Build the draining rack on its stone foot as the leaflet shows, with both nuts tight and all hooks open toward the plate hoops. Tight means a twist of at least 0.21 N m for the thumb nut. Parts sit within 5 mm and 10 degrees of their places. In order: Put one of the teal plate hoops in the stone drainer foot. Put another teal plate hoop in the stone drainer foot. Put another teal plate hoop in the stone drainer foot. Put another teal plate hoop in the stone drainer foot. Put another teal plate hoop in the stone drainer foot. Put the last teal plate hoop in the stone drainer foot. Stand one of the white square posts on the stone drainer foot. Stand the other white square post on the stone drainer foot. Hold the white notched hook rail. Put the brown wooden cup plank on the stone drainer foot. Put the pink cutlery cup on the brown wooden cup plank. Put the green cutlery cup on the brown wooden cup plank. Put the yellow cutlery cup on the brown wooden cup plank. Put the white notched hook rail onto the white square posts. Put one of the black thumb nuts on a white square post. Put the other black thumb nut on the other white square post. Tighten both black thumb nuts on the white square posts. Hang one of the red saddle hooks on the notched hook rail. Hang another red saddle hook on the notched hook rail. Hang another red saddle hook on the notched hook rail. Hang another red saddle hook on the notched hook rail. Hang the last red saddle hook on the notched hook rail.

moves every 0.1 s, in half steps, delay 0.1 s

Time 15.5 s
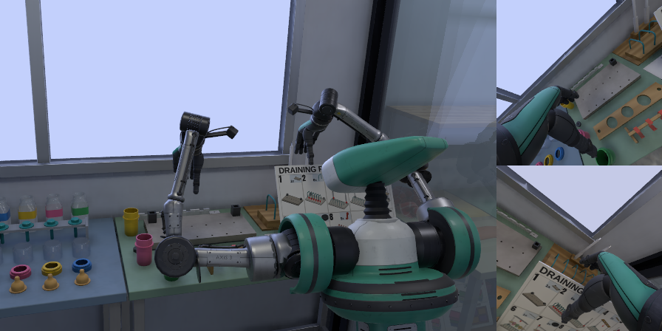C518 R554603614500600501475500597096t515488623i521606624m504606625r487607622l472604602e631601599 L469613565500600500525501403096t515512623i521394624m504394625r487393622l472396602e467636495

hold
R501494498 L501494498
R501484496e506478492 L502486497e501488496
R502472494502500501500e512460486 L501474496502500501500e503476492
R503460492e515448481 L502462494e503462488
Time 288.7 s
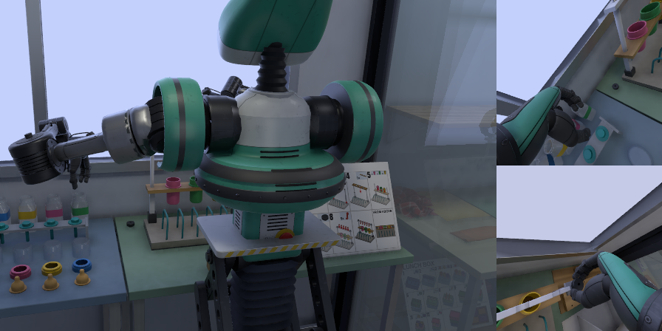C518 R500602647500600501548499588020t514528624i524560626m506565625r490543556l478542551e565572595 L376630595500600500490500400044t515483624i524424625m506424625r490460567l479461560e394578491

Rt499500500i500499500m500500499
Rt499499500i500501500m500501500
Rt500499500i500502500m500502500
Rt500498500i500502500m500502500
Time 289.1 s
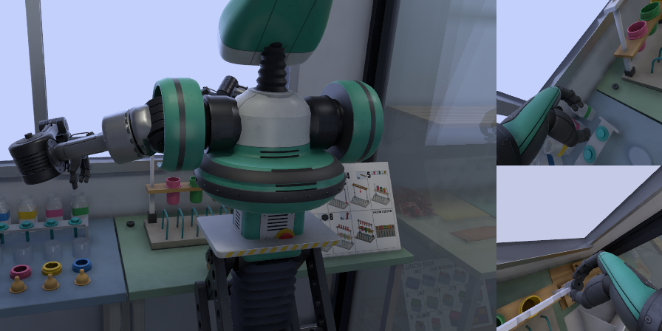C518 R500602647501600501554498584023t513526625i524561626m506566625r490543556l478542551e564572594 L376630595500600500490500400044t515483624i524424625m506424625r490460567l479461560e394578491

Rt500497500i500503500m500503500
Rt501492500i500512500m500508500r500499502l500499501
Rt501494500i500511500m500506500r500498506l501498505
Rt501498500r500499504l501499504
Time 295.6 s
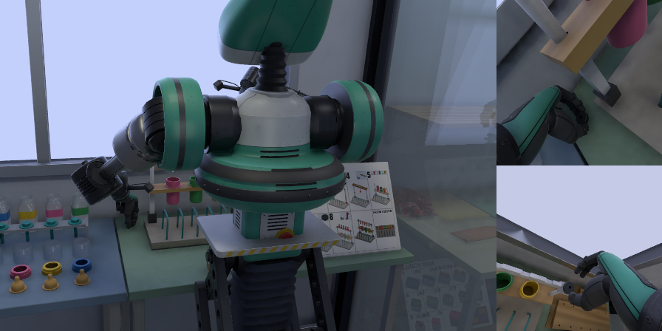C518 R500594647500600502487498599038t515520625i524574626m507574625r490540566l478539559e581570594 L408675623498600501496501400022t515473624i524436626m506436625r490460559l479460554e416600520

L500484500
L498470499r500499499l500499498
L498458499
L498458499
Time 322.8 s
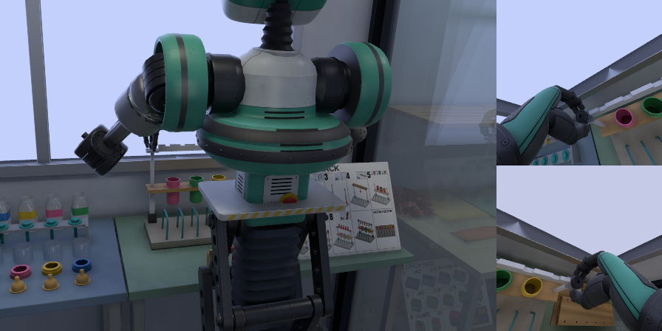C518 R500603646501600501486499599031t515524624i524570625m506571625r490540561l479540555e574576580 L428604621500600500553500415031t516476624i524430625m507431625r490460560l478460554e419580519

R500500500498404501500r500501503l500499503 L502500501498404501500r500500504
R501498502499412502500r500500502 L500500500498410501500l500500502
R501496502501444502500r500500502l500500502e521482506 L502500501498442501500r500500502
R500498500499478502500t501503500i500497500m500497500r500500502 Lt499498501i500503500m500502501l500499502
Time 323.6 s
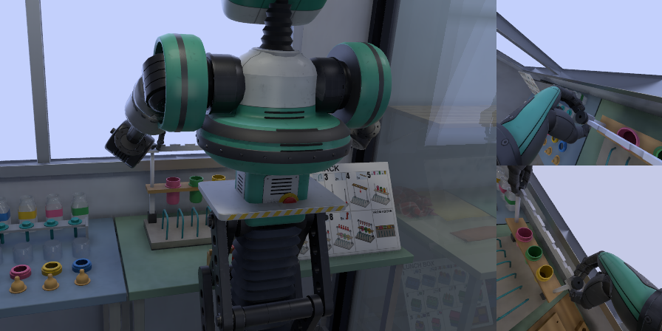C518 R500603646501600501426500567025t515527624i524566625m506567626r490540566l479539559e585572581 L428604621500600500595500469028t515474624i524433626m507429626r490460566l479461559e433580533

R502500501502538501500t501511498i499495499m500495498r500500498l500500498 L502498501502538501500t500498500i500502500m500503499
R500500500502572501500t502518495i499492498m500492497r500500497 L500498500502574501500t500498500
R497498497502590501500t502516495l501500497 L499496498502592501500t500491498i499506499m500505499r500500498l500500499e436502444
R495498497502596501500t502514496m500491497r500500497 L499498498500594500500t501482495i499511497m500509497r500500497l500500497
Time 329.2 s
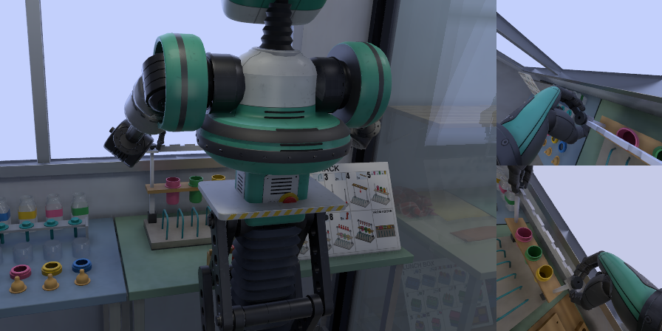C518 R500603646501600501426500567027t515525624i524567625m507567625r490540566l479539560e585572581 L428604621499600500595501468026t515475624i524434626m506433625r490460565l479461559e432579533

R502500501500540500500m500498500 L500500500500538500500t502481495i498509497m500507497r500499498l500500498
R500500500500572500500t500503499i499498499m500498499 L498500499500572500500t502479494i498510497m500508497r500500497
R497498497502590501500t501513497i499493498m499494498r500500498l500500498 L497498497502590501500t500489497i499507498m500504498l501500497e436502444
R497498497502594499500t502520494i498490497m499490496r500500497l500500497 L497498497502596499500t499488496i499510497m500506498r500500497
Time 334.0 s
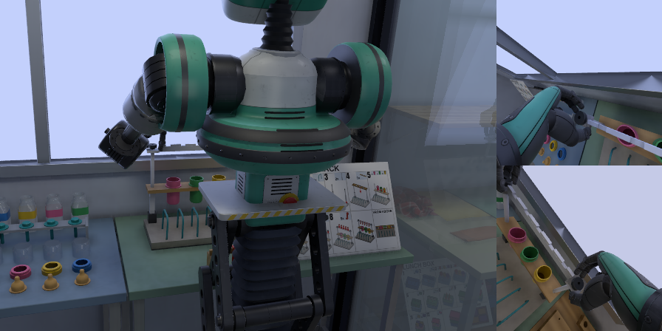C518 R500603646501600502427499568036t515521624i524572626m506573626r491540564l478539559e586572581 L428605622500600500594500466038t517481624i524428625m506428625r490460563l478461558e431579532

Rl500500501 L499498498499494502500r500500502l501500501
R499498498 Lr500500502
hold
Lr500500502
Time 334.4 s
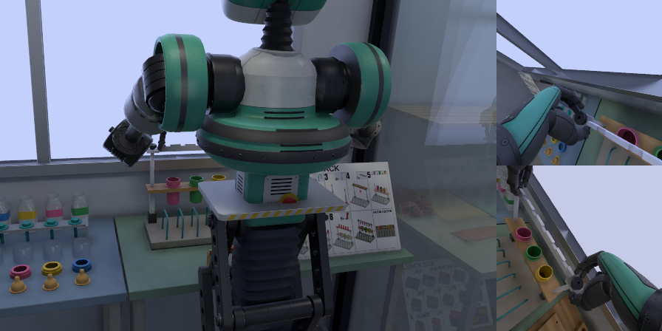C518 R500603646501600502426499567036t515521624i524572626m506573626r490540566l478539559e586572581 L428604621500600500595500468036t515479625i524428625m506428625r491460565l479461559e432579533

Rt500505500i500495500m500495500 L500500500t500495500i500503500m500504500
Ri500494500m500494500 Li500504500
R500500500498500499500t500505500i500494500m500494500 Lt500495500i500504500m500504500
Ri500498499m500498499 Lt500496500i500504500m500504500
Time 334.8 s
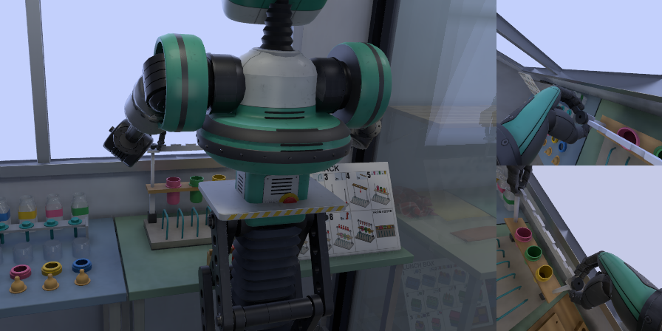C518 R500603646500600502426499567027t515526624i524567626m506568626r490540566l478539559e586572581 L428604621499600500595501468029t515475625i524431625m506431625r491460566l479461559e432579533

R500498500500514500500t501509498i499495499m500495498r500500499l501500499 L498500499500514500500t500499500i500501500m501500500
R500500500500548500500t501510497i499495499r500500497l501500497 L500498500500550500500t500491498i500502500m500504499r499499499
R499500498502580501500t500507498i500497499 L500498500502580501500t501489497i499503499m500505498r500500497l500500497e441504449
R497498497502592501500t501507498i500497499m499495498r500500497l501500497 L498498499502592499500t501489497i499504499r500500497
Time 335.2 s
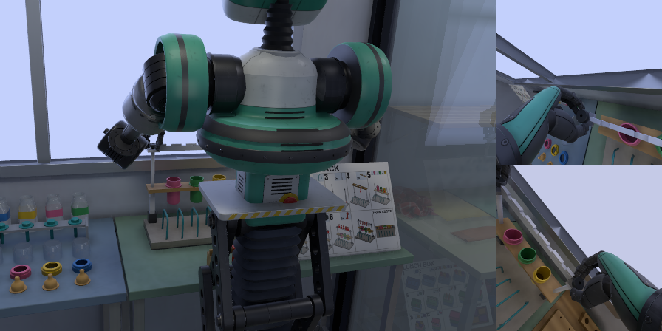C518 R501603647500600501451500587021t514528624i523563625m507566625r490540563l479539557e583573581 L428605622499600500580501440023t516470624i524432625m506432625r490460565l479461558e425580527

R495498497502594501500t502509498r500500497 L499498498502594499500t500490497i499506498m500506497r500500497
R496498499502596499500t503510498i499497500m500493498l501501498e428506507 L502496501502594499500t498490497i499508498m500507498r500500497l501499498
R498498499501596498500t503511498i499497500r500501497l500500498 L506496502502596499500t499494498m501504499r500500497l501499498
R498498499500594500500t504510498i500497499m500491497l500500498 L510496503501596498500t500494498i499510497r500500497l500499498
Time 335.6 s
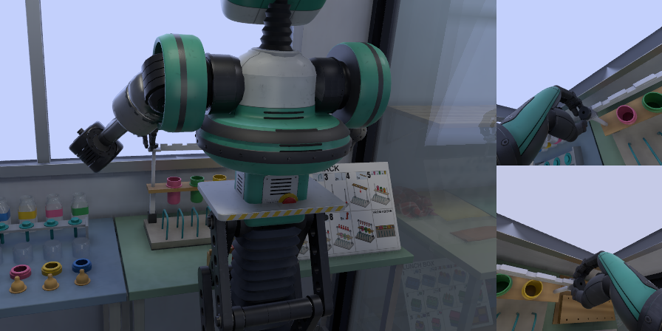C518 R500603646500600501518499598019t513530624i523561625m506567626r490540560l479540554e570576581 L426605621498600499524500403013t515464622i523433625m505440623r490460561l479460555e415578517

R497498497502580501500t504506499i500498499m500493498r500501497l500500498 L514496504503582497500m501497501r500500497l500500498
R499498498502546499500t503503499i500500499m500495498l500501498 L508496502502546499500t504495500i500507499m500501500l500500498
R499498498501516498500t502502500m500497499r500500499l500500499 L506496500501516498500t503496500i500503500m500501500l500500499
Rt501501500i500499500m500499500r500500501l500500501 Lt501498500i500499500r500500501l500500501
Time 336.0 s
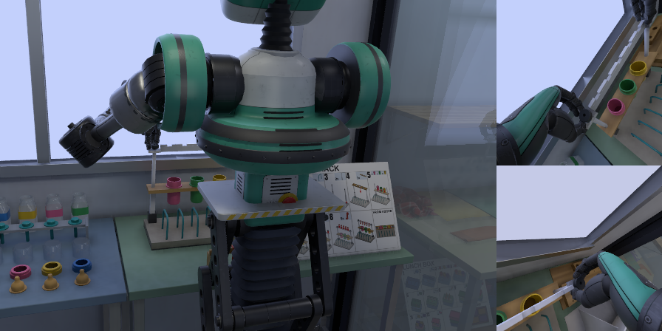C518 R500603646500600502553498585020t513530624i524562624m507568626r490541557l478540552e559575581 L427605622499600500486500401015t511467623i523436625m506439623r491460559l479459553e412575516

R501498498500484500500t501500500i500500501m499500500 L504500499501484498500t501499499i500498500m500499500
R500500500500450500500t501499500i500501501m500501500 L502500499500448500500t501500499i500497500m500498500
R500500500498420499500t501498500i500502500m500501500e579502500 L502500499498418499500t502501499i500497500m500497500
R502500499498408499500t500497500i500502500m500502500 L504500499498404499500t502502500i500497500m500496500
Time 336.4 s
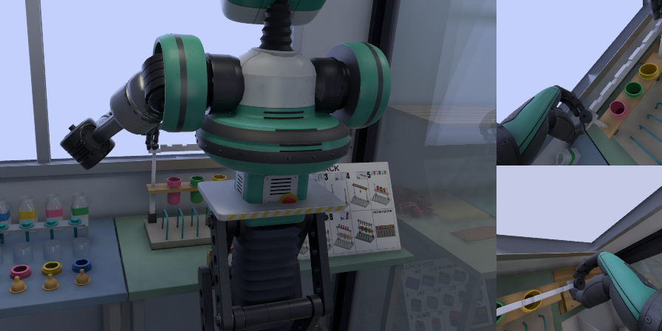C518 R500603646501600501523499597023t514529624i524563625m506570626r490541559l478540553e568575581 L427605621500600500517500401018t509468622i523433625m506437623r491460560l479459554e414577516

R504498499498406501500t500494500i500507500m500505499r500500502l500500502 L504500499498402501500t504507501i500496500m500493501r500500502l500500502
R504500501499406502500t501494500i500507500m500503499l501498503 L504500501499402502500t507510502m500493502r500499504l500501504
R503500503499404502500i500506500m500501499 L504500501499402502500t509510502i501498501
R501500502498404501500m500499500r500500502l501499503 L502500501498402501500t509508502i501499501m500497501r499500503l500501503
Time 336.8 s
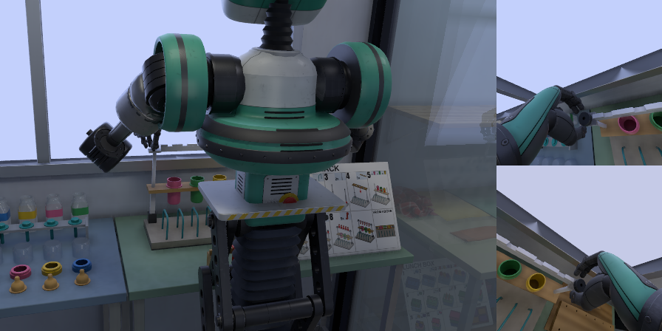C518 R500603646501600501455500589034t515522624i524570625m506573625r490541561l479538556e582574581 L428605621501600501576500435034t514478624i523429625m506430625r491460563l478460557e424580525

R501498502499420502500 L500500500498416501500t503503500i501499500
R501498502499456502500i500501500r500500502 L500500500499452502500t499499500i500499500r500500502
R500498500499486502500t500504500i500496500m500496500r500499504l500501502 L499500498499482502500t498493500i500505500m500505500l501500501e507492512
Rm500495500 L497500497499496502500t498494500i500505500
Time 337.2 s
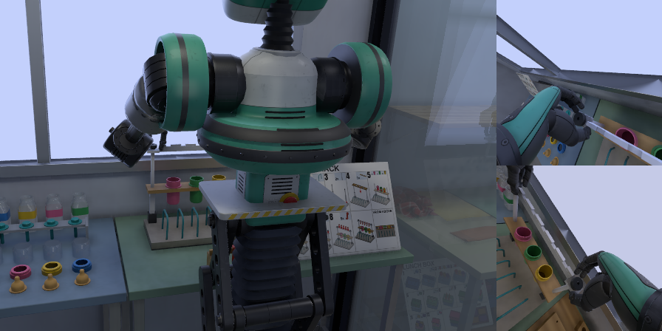C518 R501603647501600501426500567035t515522624i524572625m506572625r490541563l479538558e586571581 L429604622500600501595500468037t517480624i524428625m506428625r490460565l478461559e432579532

R499498498500502500500i500496500m500495500r500500502 Lt499495500i500505500m500505500
Rt500503500i500496500m500495500 Lt500490498i499504499m500505498l500500499
R502500501500514500500 L500500500500514500500t502477493i499509497m499511495r500500497l500500498
R502500501500550500500t500501500i500499500m500499500 L500500500500550500500t502472491i498510496m499514494l500500497
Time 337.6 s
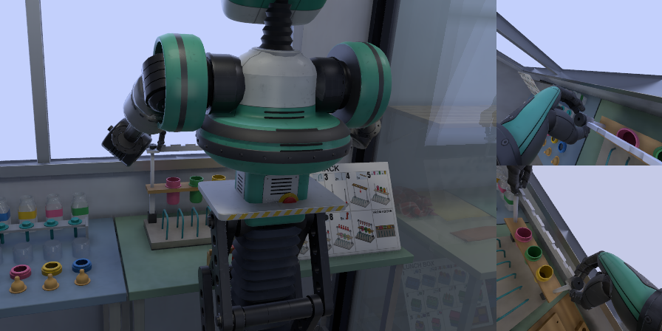C518 R500603646501600501429500570024t515526624i524565625m506566626r490540566l479539559e586572581 L428604621500600500594501465027t516475624i523437624m506429626r490460565l479461559e431579532

R500500500500580500500t501509498i499497499m500495498r500500498l500500498 L498498499500580500500t501482495i499503499m500511496r500500497
R497498497502592501500t502516496i499493498m500492497r500500497e460512502 L497498497502592501500t500482495i499503500m501512496r500500497l501499497
R497498497502594501500t502517495i499492498m499491496r500500497l501500497 L497498497502594499500t500482494i500506498m500512496r500500497
R498496499502596499500t502517495i499490497m499490496r500500497 L498496499502594499500t500482494i499509497r500500497l501499498
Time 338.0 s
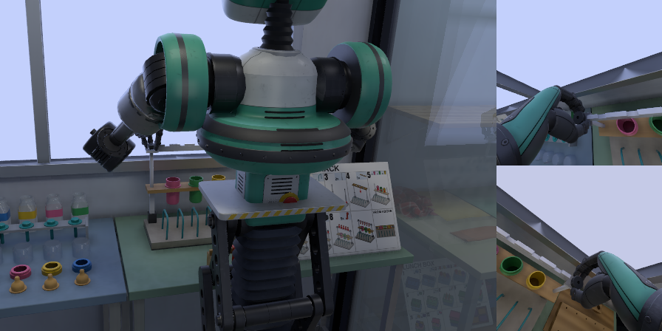C518 R500603646500600501475499597021t515529624i524565625m506565625r490540563l479539558e581574581 L428605621499600500562500422020t517470623i523436624m506433625r490460561l479460555e422580524

R499498502502596499500t502515496i499491498m500491497r500500497l501501497 L500496500502594501500t500480493i499512496m499511496r500500497l500500498
R499496502502596499500t501513496i499492498r500500497 L500496500502596501500t500481494i499511497m500510497l500500498
R501496498501580498500t501512497i499495499m500493498r500500497l500500498 L498496499502582499500t499483495i499510498m500509498r499499498l500500498
R499496498501546498500t502509498i499496499m500495498r500501497l500500498 L498496499501546496500t497484496i499508498m500506499r499499498l500499498
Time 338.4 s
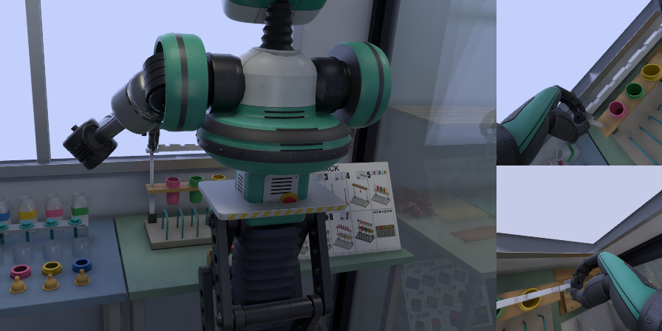C518 R500604646500600501547499588020t514529624i524564625m507565625r491540560l479540554e561575581 L428605621498600500493500400020t521470624i523435625m506436625r490460558l479460553e413576516

Rt502506499i499498499m500497499r500500499l500500499 L501496498501516498500t496490497i500506498m500503499r500500499l500500499
Rt501501500i500499500m500499500r500500501l500500501 L502498499t499498499i500503499m500500499r501501501l500500501
R502498499500484500500t501500500i500501500m500501500e517496507 L502498499500486500500t499501499i501501499m500499499
R500498500500450500500t500499500i500501500 L501498498498450499500t499501499i500500499m500499499r500500501
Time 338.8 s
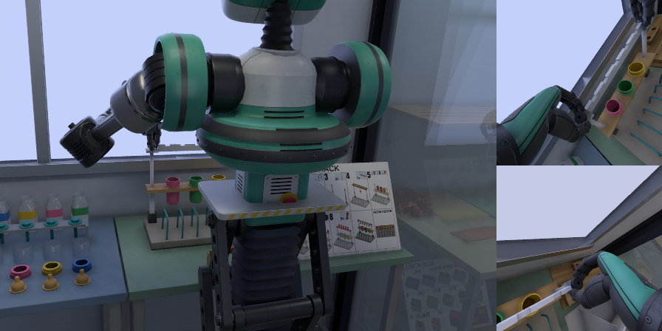C518 R500603646500600501549499587023t514527624i524565625m507566626r491540559l479540554e560574581 L428605621499600500491500400023t521472624i523434625m506434625r491460558l479459553e413575516

R502498501498420499500t500498500i500502500m500502500 L501498498498420499500t499501500i500499500m500498500
R502500499498408499500t500498500i500502500m500502500 L502498501500408500500t500502500i500497500m500498500
R502500499500404500500t500495500i500506500m500506500r500500502l501500502 L502500501500404500500t498505500i500495500m500495500r500500502l500500502
R502500501499404502500t500496500r500501503l500500503 L502500501499404502500t497505500i501496500r500500504e546508545
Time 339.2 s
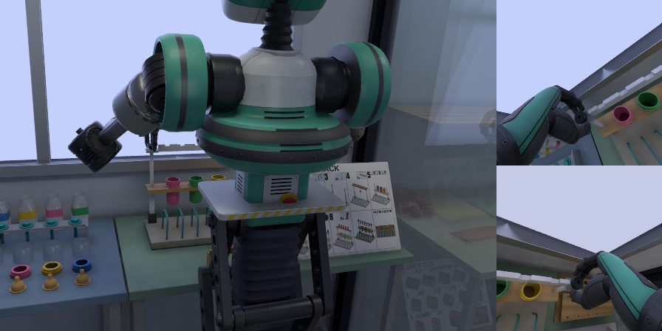C518 R500603646501600501489499599029t514525624i524568625m507569626r491540560l479540555e576575581 L428605621500600500551500414028t520474623i523431625m506431625r491460559l478459553e419579520

R502500501498404501500r500500504l500499504 L502500501498406501500t496504501r500501503
R500500500498404501500r499500504 L499500502498406501500t497502501i501499501m501499501l500500502
R499498502499420502500t501499500r499500502l500500502 L500500500498418501500t498501501r500500502
R499498502501456502500r500500502e515486504 L502500501499454502500i500499500r500500502
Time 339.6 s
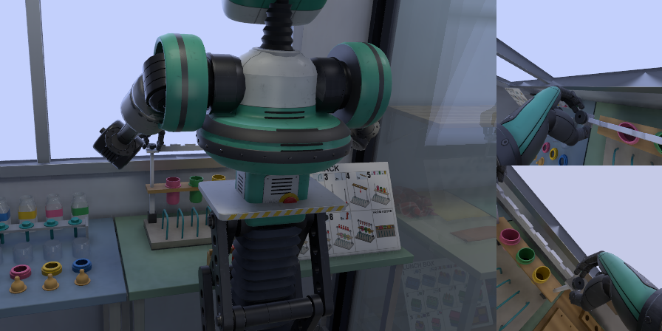C518 R500603646501600501435500576035t514522624i524572625m507573626r490540565l479539559e584573581 L428605621500600500590500457035t516478624i524428626m506428625r491461562l478459556e427579529

R500500500499486502500t501505500i500496500m500495499 L502500499499484502500t499495500i500505500m500504500r499499504l501501504
Rt500505500i500495500m500494499 L499498498499498502500t499494500i500506500m500506500
Ri500495500 Li500506500
R501498498t500504500i500496500m500496500 Lt500497499i499502499m500502499
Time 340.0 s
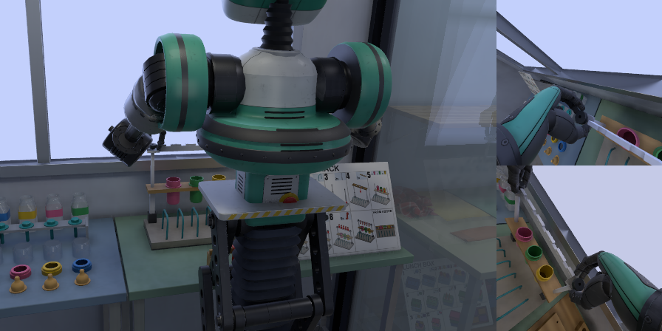C518 R500603646501600501426500567027t515526624i524568625m507568625r490540566l478539559e586571582 L428604621499600500595501469028t515475625i524433626m507431626r490460566l479460559e431579533

R500498500500514500500t500505499i499497499 L502500501500514500500t501489497i499505498m499505497r500500497l500500498
R502500501500550500500t501514496i499493498m499494498r500500497l501500498 L502500501500550500500t501494498i499502499m500503498
R501500498500580500500t502522493i498490497m499490496 L500498500500580500500t501492498i500503499m500504498r500500497l501500497e441504449
R499498498502592501500t502518495i499493498r500500497l501500497 L497496497502592501500t499488497i499506499m500506498r500500497
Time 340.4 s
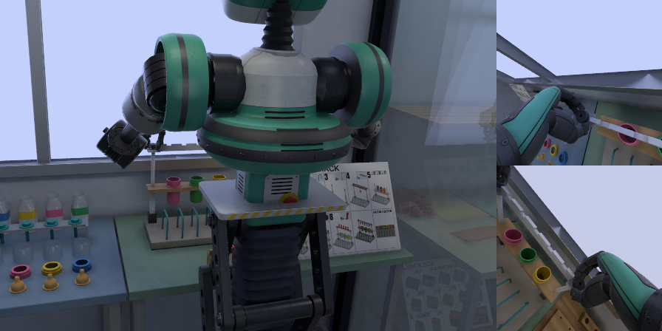C518 R501603646500600500451500587019t515530623i523562624m506566625r490540564l479539558e584573581 L428605622499600500580501441024t517472624i524434625m506432625r490460564l479460557e425579527

R497498497502594499500t502516495m500489496r500500497 L499496498502596499500t499483495i499510497m500509497r500500497l501500498
R496498499502596499500t502513496i500496499m500491497l500500498 L502496501501596498500t499483494i498512496r500500497l500500498
R496498499502596501500t502511497i500498499m500493497r500500497l500500498 L506496502501596498500t499486495i498513496r500500497l500500498
R496498499502594501500t503509498i500499500m500493498l500500498 L510496503503596497500t500486496i498516496m501505499l500500498
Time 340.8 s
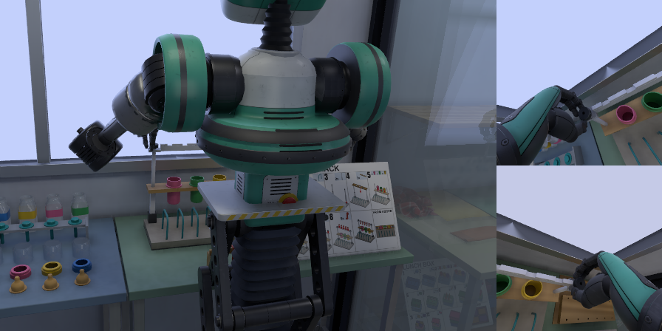C518 R500604646500600501509499600018t513531623i523561624m506567625r491540561l479539555e574575581 L427605621498600499532499405014t515465622i524434625m505439623r490460561l479460555e417578519

R497496497501580498500t504506499i500500501m500493498r500500497l500501498e420486505 L512494503503582497500t502491498i498514496m501500500r500499497l500499498
R501496496501546498500i499499500l500501498 L506496502502546499500t506494499i499508498m500500501l500499498
R501498498501516498500t502503499m500495498l500500499 Lt505495499i500504499r500500499l500500499
Rt500501499i500499499m500499499r500500501l500499501 L505498497t501498499i501500500m500501500r500501501l500501501
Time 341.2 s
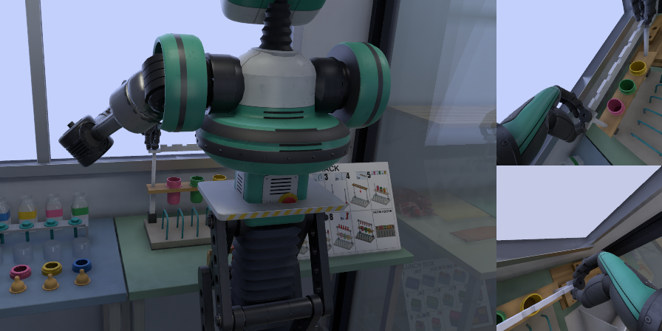C518 R500603647500600502553498585020t513530624i523562625m506568626r491540558l479540553e560574582 L427605622499600500486500401012t510466623i523437625m506441623r490460558l478459552e412575516

R501498498498486499500t500499500i500500499m500501500 L505498497501484498500t500499499i500499500m500500499
R501498498498450499500t501499500i500502500m500501500 L502500499498448499500t500500499i500498499m500498499r500500501
R502500501500420500500t501498500i500502500m500502500 L502500499498418499500t501501500i500498500m500497500
R504500499499406502500t500497500i500503500m500502500 L504498499500406500500t502502500i500497500m500496500
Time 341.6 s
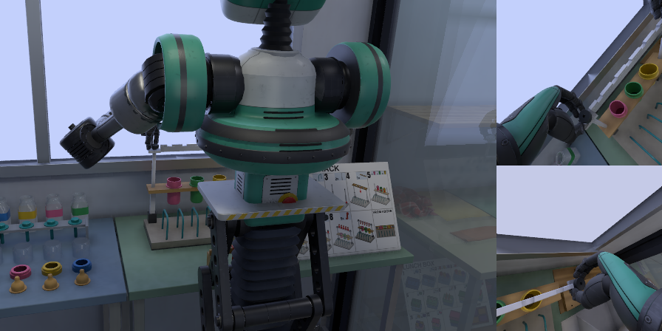C518 R500603646501600501531499595023t513529624i523563624m506570626r491540559l478539554e564574582 L427605621500600500509500400015t508467622i524435625m506440622r490460559l478460553e413576516

R504500499498404501500t500494501i500506501m500504500r500500502l500500502e584494496 L504500499499402502500t504508501i500494500m500492501r500500502l501500502
R502498501498406499500t501494501i500506501m500502500r500500503l500500504 L504500501498402501500t507511502i500495500m500491502l500500503
R502500501500406500500i500505501r500500504 L502500501498402501500t510511503m500493503r500499504l500500503
R502502501499406502500i500503500r499501503 L502502501498402501500t510509502m500496502r500499504l500500503e561494560
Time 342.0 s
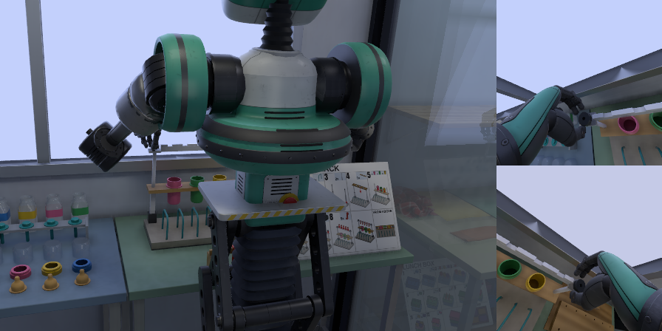C518 R500603646502600501463500593033t514523624i523569625m506573626r491540562l478539557e580574581 L428605621501600500570500429031t510477623i524429625m506431624r490460561l478460556e421579522

R501500502499420504500r499500503l500500502 L500500500499416504500t504503501m501498501
R501496502499456504500m500499499 L500498500499452504500t499498500m501498500r500500502l500500502
R500498500499486502500r500500502l501500501 L499500498r500500502
Lm500499500
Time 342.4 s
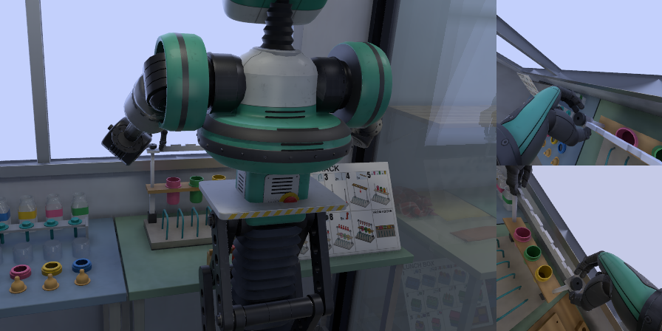C518 R501603646500600502426499567035t514522624i523572625m506572625r490540565l478539559e586571582 L428604622500600500595500468036t516480625i524429625m507428625r490460565l478460559e431578533

Lt499499500i500499501l501501501
hold
hold
R502502501
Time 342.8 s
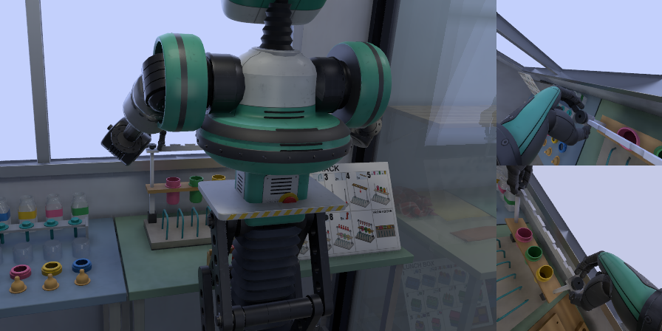C518 R500603646500600502426499567035t514522624i523572625m506572625r490540566l479539559e586571582 L428605621499600500595501468036t515479624i524428626m507427625r490460566l479461560e431578533

R502502501
hold
hold
hold
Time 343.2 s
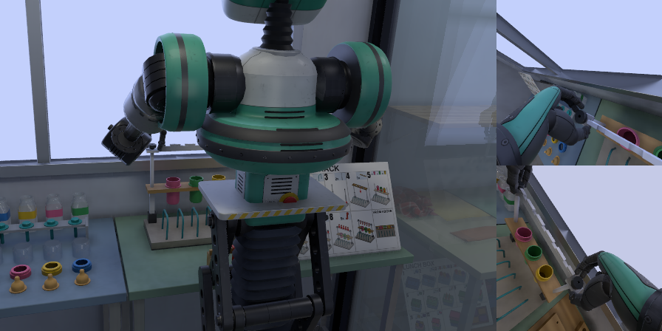C518 R500604646500600501426499567035t514522624i523572625m506572625r490540566l479539559e586571582 L428605621499600500595501469036t515479624i524428626m507427625r490460566l479461560e431578533

Rt501502500i500499500m500499500 Lt500498500i500503500m500502500
Rt501505500i500496500m500496500 Lt500495500i500507500m500505500
Rt500505500 Lt500495500
R500498500500506500500t500505500i500496500m500496500 L500500500500506500500t500495500i500505500m500505500
R500498500500538500500i500496500m500496500 L500500500500538500500t500495499i500504499m500502499
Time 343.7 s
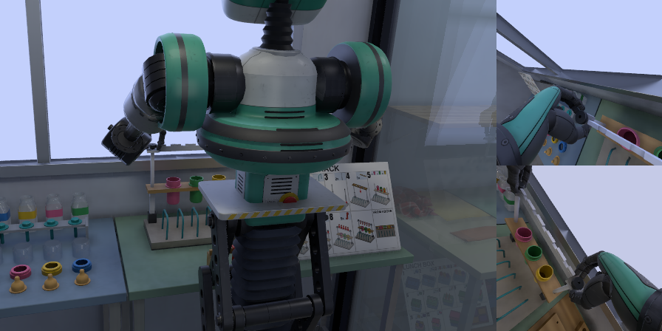C518 R500604646500600501426499567028t515526624i523569625m506569625r490540566l479539559e586571582 L428604621499600500595501469028t515475625i524433626m507431625r490460566l479461560e431578533

R499500498500572500500t501507498m500497499r500500499 L498500499500572500500t501490497i499506498m500505498r500500497l500500497
R497500497500590500500t502516496i499494499m500494498r500500497l500500498 L497498497502590499500t500490497l501500497
R499498498502594499500t502520494i499493498m500492497 L499496498502596499500t499490497i499506498m500505498r500500497
R498498499502596499500t502515495i499495498r500500497l501500497 L500496500502596499500t498488497i499509498m500506498r500500497l501499497e443486451
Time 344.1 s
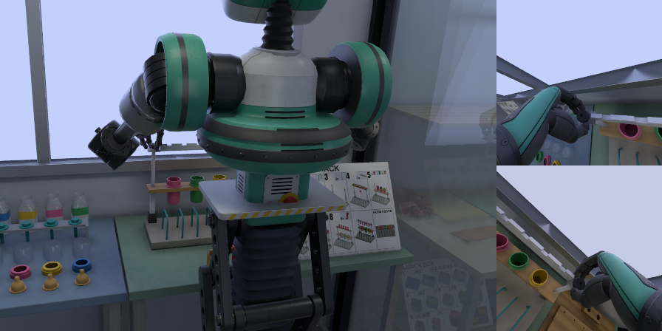C518 R501604646500600501470499595020t515531624i523563625m506567625r490540564l479539558e579574581 L428605621499600499566500425022t517471624i524434626m506433625r490460563l479461557e420579522

R498498499502596501500t502514496r500500497e421502510 L504496501502594499500t500488497i498511497m500505498
R498498499500594500500t502511497i500497499l501501498 L510496503502596499500i498512496r500500497l500500498
R499496498501588498500t503509498m499492498r500500497l500500498 L512494503503590497500i499510497m501501500r499500497l500500498
R501498498501558498500t503508498i500498500l500500498 L508494502503558497500t502494499i500509498l500500498
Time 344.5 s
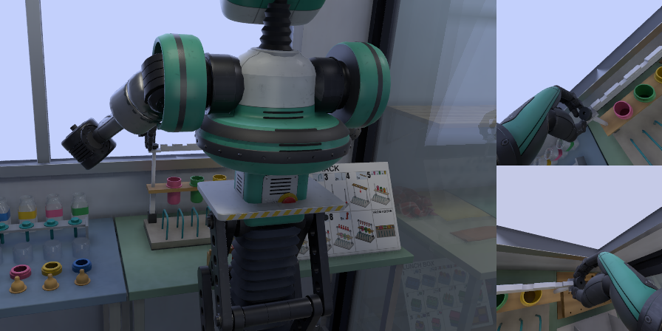C518 R500604647500600501537499593019t514531624i523562624m507568625r490540561l479540555e563574582 L427605621498600499503499400016t514468623i523435625m506439622r491460560l479461554e412575516

R501498498501524498500t502506499i500499500m500494499 L506496502502524499500t501495499i500506499r500500498
Rt501502500i500499500m500498500r500500501l500500501 Lt500497499i500503499r500500501l500500501
R501498498500494500500t501500500i500500499m501500500 L505498497501492498500t499498499i499500499m500499499
R500498500500460500500t501499500i500501500m500501500 L504498499501460498500t500499499i499498499m499498499
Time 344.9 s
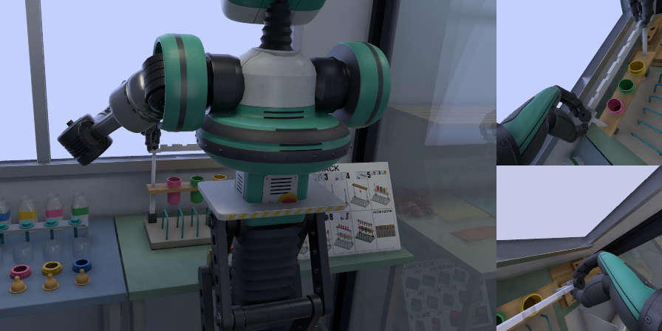C518 R501604646501600501553499585021t513530624i524563625m506569626r490540560l479540554e560574582 L428605621499600500486500401019t514472624i523435626m506440623r490460559l479460554e411574516

R500500500500426500500t501498500i500502500m500502499 L502498499498426499500t501499499i500498500m500497500
R502500499498410499500i500503500m500502499e589500499 L502500499498408501500t501501500i500497501m500497501
R504500499498406501500t499494499i500505500m500504499r500500501l501500501 L500500500499402502500t501505500i500495500m500494501r500500501l501500501
R504498501498404501500t500493500i500505501m500502500r500500502l500500502 L502500501499402502500t502507501i500496500m500493502r500500503l501501502
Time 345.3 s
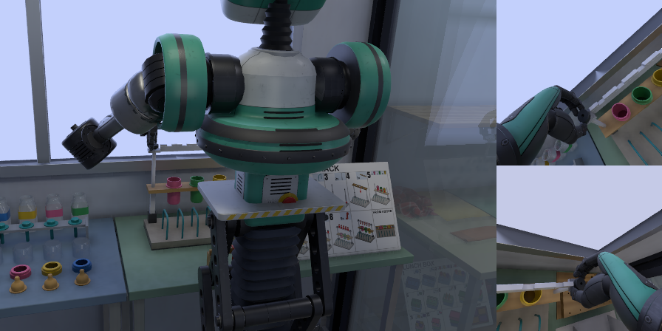C518 R500604646501600501503499600025t514528624i524566624m507571625r490540561l479540555e576574582 L428605621500600500537500407024t513472623i523431626m506436623r490460560l479460554e417578519

R502500501499404502500i500505501l500499502 L499500502498402501500t502506501i501497500m500494502r500499503l500501504
R500500500499406502500r500500502l500500502 L498500501498402501500t501503501i501499500m500496502r500499503
R500500500499412502500t501499500r500500502l500500502 L498502499499408502500m500497501r500500502l500500503
R499498502499442502500i500501500r500500502 L499502498499440502500m500497501r500500502
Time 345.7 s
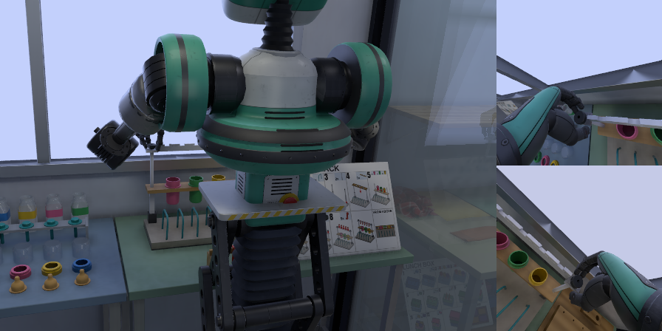C518 R501604646501600501445500584035t514522624i524571625m507573625r490540563l479539557e585572581 L428604622501600500583500445035t515479624i523428626m506430624r490459563l479461558e426579528

R501498502t501503500i500497500m500497500r500500502l500500502 L499502498498474501500t500495500i500503500m500501501r500500502
Rt500505500i500495500m500495500 Lt500493500i500505500m500503501
L495502495499498502500i500505500m500504501
Rt500504500i500496500m500495500 Lt501500500i500505500m500505500
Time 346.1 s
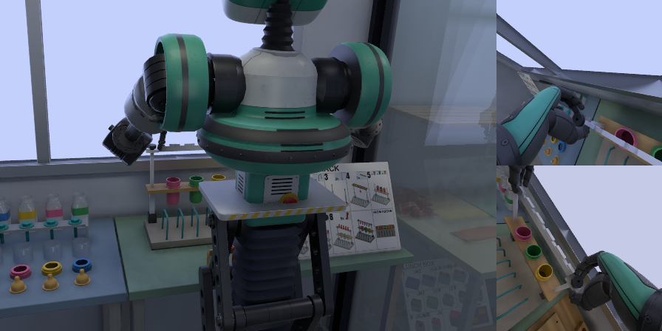C518 R501604646501600501426500567030t515524624i524569625m507570625r490540565l478539560e586571582 L429604622500600500595500468030t514476625i524431625m506430625r490459566l479461559e431578533

R500498500500506500500t500501500i500499500m500499500 L499504498499504502500t501492498i500503499m500502499
R500500500500538500500t501506499i500496499m500497499l501500499 L498504499500536500500t502480494i499507498m500506497r500500497l500499498e469502475
R500500500500574500500t501513497i499493498m499494498r500500497l501500497 L496502499500570500500t501484496i499504498m500504498l501500497
R499498498502592501500t501511497m499495498 L493500496502588501500t500486496i499504499m500507498r500500497l501499497
